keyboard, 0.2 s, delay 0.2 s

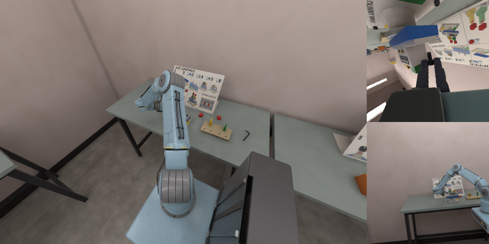R -91 569 680, 88 37 29, -31 0 95, 12. Camera 684, 0 73 68, 100 0 0

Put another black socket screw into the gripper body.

> d1 f2 s1 x12
